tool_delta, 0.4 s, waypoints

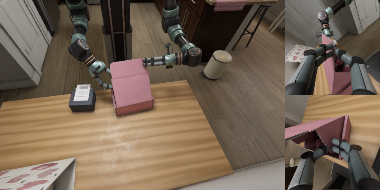R -126 587 482, 63 70 -33, -76 47 -45, 0, tips 0 -11 145, 12 6 146, -12 6 146. L 46 473 548, -98 21 2, 15 60 78, 0, tips 0 11 145, 12 -5 145, -12 -4 145. Base. Camera 1506, 5 81 59, 100 -6 0

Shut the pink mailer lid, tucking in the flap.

R497500501502499500499t500500500m500501500 L498499502500500500501t500477487i500517491m500517491 B500500500
